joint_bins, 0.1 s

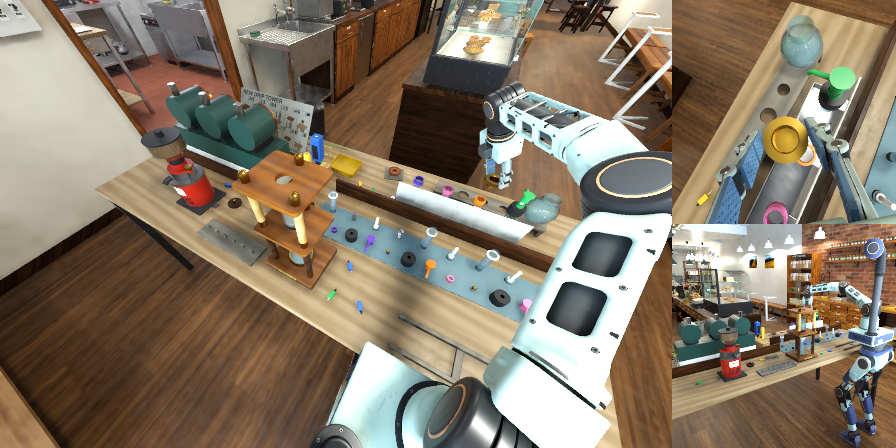R joints 16 63 59 58 -81 78 -93, 756 -2 228, 32 -37 -87, -76 -65 -1, 57. Torso joints 384. Base. Head 30 52. Camera -14 172 713, 54 31 -79, 49 -87 0

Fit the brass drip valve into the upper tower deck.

125 123 126 132 133 137 144 84 128 128 128 128 128 128
